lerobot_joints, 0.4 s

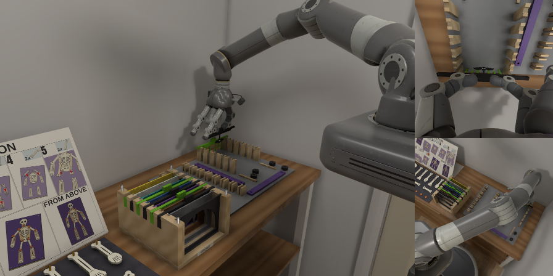R joints 30 71 39 62 -63 71 -109, 755 -138 126, 0 0 -100, -16 99 0, 23, tips 0 -25 157, 30 126 155, 0 22 159, -30 126 155. Torso joints 884. Base. Camera -159 740 559, 70 -62 -35, -65 -76 4
{"j1.pos": 30.3, "j2.pos": 70.8, "j3.pos": 39.3, "j4.pos": 61.6, "j5.pos": -63.2, "j6.pos": 71.4, "j7.pos": -109.4, "grip.pos": 15, "thumb_x.pos": 0.0, "thumb_y.pos": -24.9, "thumb_z.pos": 157.0, "index_x.pos": 30.3, "index_y.pos": 126.1, "index_z.pos": 155.3, "middle_x.pos": 0.0, "middle_y.pos": 21.5, "middle_z.pos": 159.1, "ring_x.pos": -30.3, "ring_y.pos": 126.1, "ring_z.pos": 155.4, "t1.pos": 884.3, "forward.pos": 0.0, "left.pos": 0.0, "turn_left.pos": 0.0}

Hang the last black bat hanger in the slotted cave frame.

{"j1.pos": 31.7, "j2.pos": 61.5, "j3.pos": 42.7, "j4.pos": 70.2, "j5.pos": -62.9, "j6.pos": 74.9, "j7.pos": -106.1, "grip.pos": 5, "thumb_x.pos": 0.0, "thumb_y.pos": -21.3, "thumb_z.pos": 155.1, "index_x.pos": 30.3, "index_y.pos": 126.7, "index_z.pos": 155.8, "middle_x.pos": 0.0, "middle_y.pos": 13.3, "middle_z.pos": 155.2, "ring_x.pos": -30.3, "ring_y.pos": 126.0, "ring_z.pos": 155.5, "t1.pos": 884.5, "forward.pos": -0.1, "left.pos": 0.0, "turn_left.pos": 0.0}
